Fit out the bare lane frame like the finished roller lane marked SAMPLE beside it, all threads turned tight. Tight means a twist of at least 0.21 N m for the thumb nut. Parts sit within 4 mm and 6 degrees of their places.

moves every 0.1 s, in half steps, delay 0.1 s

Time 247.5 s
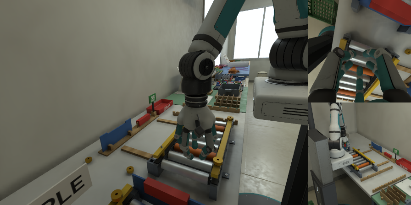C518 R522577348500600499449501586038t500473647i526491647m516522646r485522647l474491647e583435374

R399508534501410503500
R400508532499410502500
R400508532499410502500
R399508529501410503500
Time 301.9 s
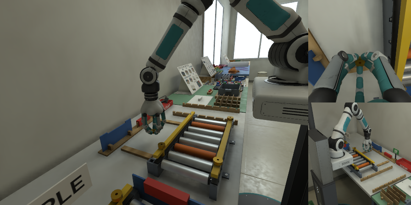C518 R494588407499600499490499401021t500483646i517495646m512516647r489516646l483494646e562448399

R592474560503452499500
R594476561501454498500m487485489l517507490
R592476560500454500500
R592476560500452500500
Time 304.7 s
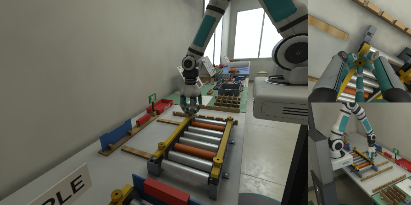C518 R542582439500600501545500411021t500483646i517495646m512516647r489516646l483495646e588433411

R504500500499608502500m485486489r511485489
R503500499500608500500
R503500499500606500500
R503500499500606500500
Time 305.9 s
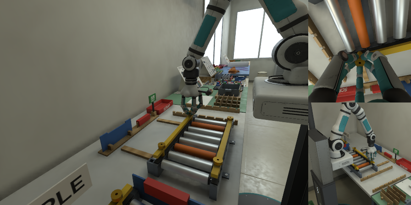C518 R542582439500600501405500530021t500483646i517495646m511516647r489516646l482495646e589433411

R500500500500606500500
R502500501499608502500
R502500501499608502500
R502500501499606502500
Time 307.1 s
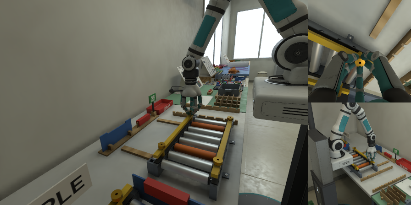C518 R541582439500600500588500547021t500483646i517495646m511516647r489516646l482495646e588433411

R502500501500608500500
R502500501500588500500
R502500501500546500500
hold
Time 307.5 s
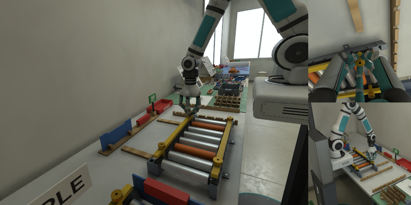C518 R541582439500600500597500476021t500483646i517495646m511516647r489516646l482495646e588433411

hold
R503500499t500510495i487503493m488488492r509487491l514506492
Rt500504498i495501497m495495497r503495497l506502497
Rt500499500i500499500m500501500r500501500l499500500
R503498499500496500500
R503498499500488500500t500499500i500499500m500501500r500501500l499500500
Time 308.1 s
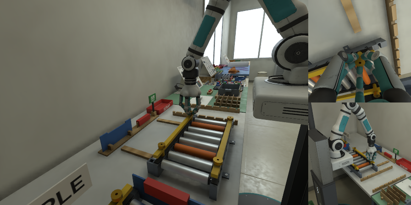C518 R541582439500600500596500470023t500482647i519495646m512517647r488516646l482494647e588433411

R503498499500474500500i500500499r499500500
R503498499500442500500t500498499i502499499m501502499r498502499l498500499
R503498499500410500500t500494499i504498499m503504499r497504500l495499499
R504498500500394500500i505497500m503503500
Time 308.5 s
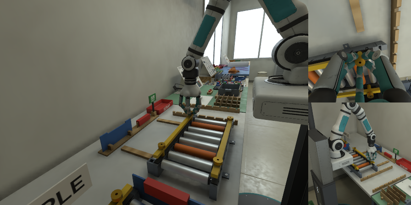C518 R541582439500600500600500493026t500480647i521494646m513518647r487517646l480494647e588433411

R504498500500392500500i503498500m501501500
R504498502500392500500t500499501i501499501r500500501l499499501
R502498501500392500500m500499500
R502498501500392500500
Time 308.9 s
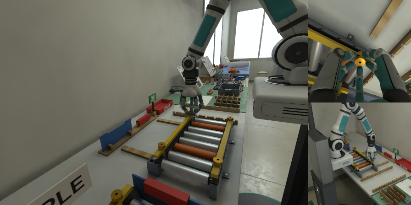C518 R542582438500600501576499565035t500475646i524492646m515521647r485521646l476493646e588433410

R504498500500390500500
R504498502500390500500
R504498502500392500500
R502498501500392500500
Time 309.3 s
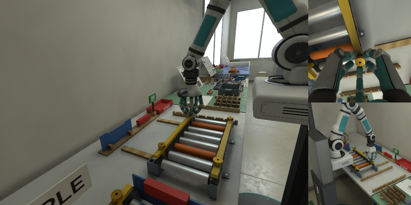C518 R542582439500600501506499600034t500475647i524492647m515520647r485520647l476492647e589433410

R502498501500392500500
R502500501500392500500
R502500501500392500500
R502498501500392500500
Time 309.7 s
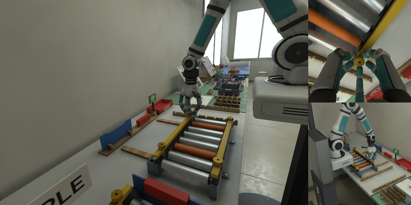C518 R542582439499600501433499574034t500475647i524492647m515520647r485520647l476492647e589433411

R502498501501392498500
R504498502501392498500
R502500501500392500500
R502498501500392500500
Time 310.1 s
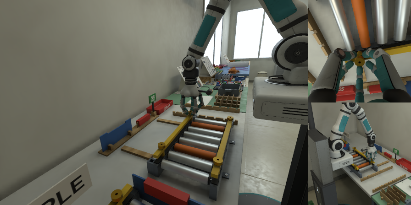C518 R542582439500600500400500504034t500475647i524492647m515520647r485520647l476492647e588433411

R502498501500390500500
R502498501500390500500
R502500501500392500500
R503500499500392500500
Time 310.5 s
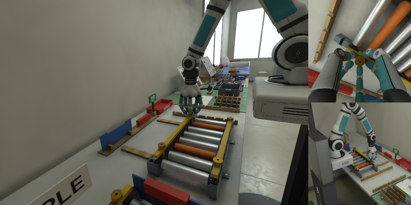C518 R542582439500600500428500431034t500475647i524492647m515520647r485520647l476492647e588433411

R503498499500392500500
R503498499500392500500
R502498501502392501500
R502500501502392501500
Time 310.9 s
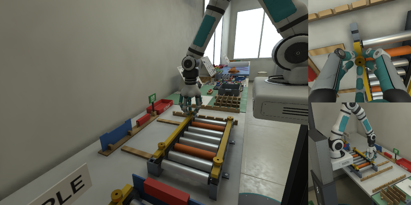C518 R542582439500600500498500400034t500475647i524492647m515520647r485520647l476492647e588433411

R503498499500392500500
R503498499500412500500
R502498501500452500500
hold
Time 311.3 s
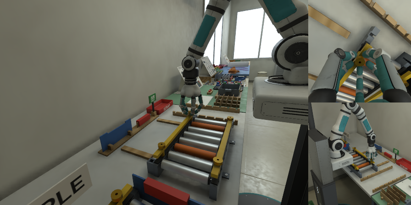C518 R541582439500600500566500425034t500475647i524492647m515520647r485520647l476492647e588433411

hold
hold
Rt500504500i497501500m498498500r502497500l504501500
R504498502500502500500t500506500i495502500m497496500r503495500l505502500
R504498502500506500500t500506500i495502500m497496500r503495500l506502500
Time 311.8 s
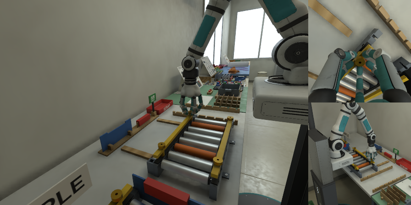C518 R541582439500600500571500430033t500476647i524492647m515520647r486520647l477492647e588433411

R502500501499518502500t500506500i495502500m497496500r504495500l506502500
R502500501499552502500t500506500i495502500m497496500r501499500l506502500
R502500501500588500500t500503498i496502498m497497498r503495497l504501498
R504500500500606500500t500507495i489504493m492491493r507489493l511502493
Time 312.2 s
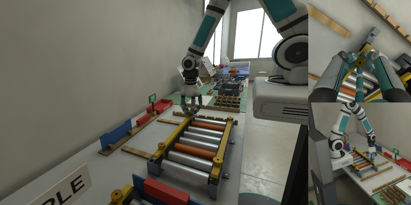C518 R541582439499600500557500418024t500482648i520493648m513517648r488517648l482495648e588433411

R504500500500610500500t500512492i483506489m488485489r511484489l517504489
R503498499500610500500t500513493i482507489m488485489r512484489l519505489
R503498499500610500500
R502498501499610502500
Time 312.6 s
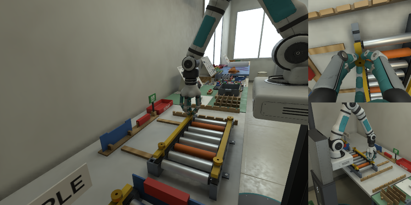C518 R542582439500600500482500402021t500483646i518493646m511515646r488515647l483495646e588433411

R503498499499608502500
R503496499500608500500l518504490
R503498499498610499500
R502498501498610499500
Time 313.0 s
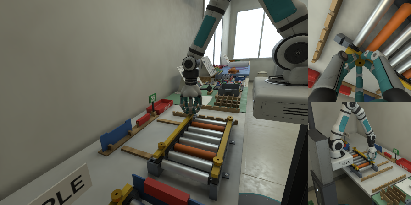C518 R542582439500600501417500444021t500483646i518493646m511515646r488515647l483495647e588433411

R503498499500610500500
R503498499500610500500
R503498499499610502500
R502498501499608502500
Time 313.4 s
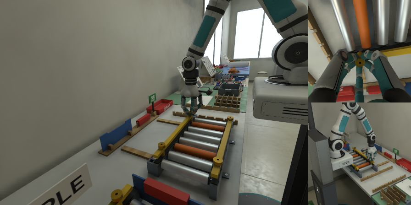C518 R542583439500600500402500521021t500483646i518493646m511515646r488515647l483495647e588433411

R502498501500608500500i484508490r513486489
R502498501500606500500
R502498501500606500500
R502498501500608500500
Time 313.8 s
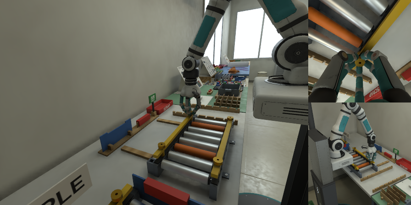C518 R542583439500600500446500584021t500483646i518493646m511515646r489515647l483495646e588433411

R502498501500608500500
R502498501499608502500
R502498501499610502500
R502498501500610500500i484509490r513486490l518503489
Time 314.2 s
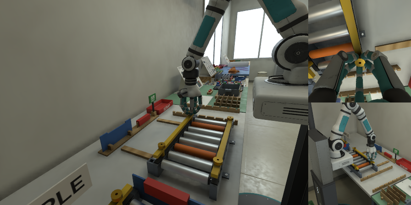C518 R542583439500600500522500597021t500483646i518493646m512515646r489515647l483495646e588433411

R502498501500610500500
R502498501500610500500
R502498501500610500500
R502498501500608500500
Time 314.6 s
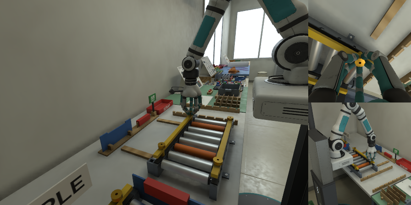C518 R542583439500600500586500551021t500483646i518494646m511515646r489515647l483495646e588433411

R502498501500608500500
R502498501500592500500
R504498502500552500500
hold
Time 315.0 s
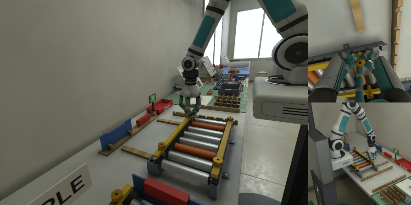C518 R541583439500600500598500478021t500483646i518494646m511516646r489515647l483495646e588434411

R502498501500502500500
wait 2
Rt500507496i490505494m493491494r509492494l511502494
R504496500t500501499i498501499m499498499r502498499l502500499
R504496500500498500500t500499500i501500500m501500500r500501500l499500500
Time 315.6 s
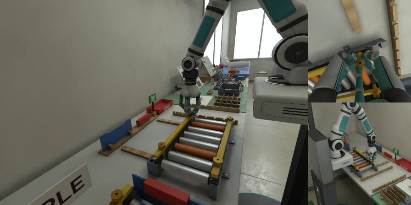C518 R541583439500600500596500471022t500483646i518494646m512516646r488515647l482495646e588434411

R502496501500496500500
R502496501500488500500t500500499m500501500r500501500
R503498499500474500500t500499499i501500499r500501499l500500499
R504498500500442500500t500496499i504499499m502503499r498503499l496499499
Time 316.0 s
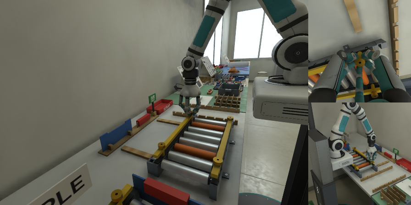C518 R541582439500600500597500478025t500481646i520494647m513517647r487517647l481494647e588433411

R504498500500410500500t500494500i505498500m503504499r498504499l495498500
R504496500500396500500t500494501i504499501m503504500
R503496499499392502500t500497501i501500501m501501501r499502500
R502498501499392502500t500500501
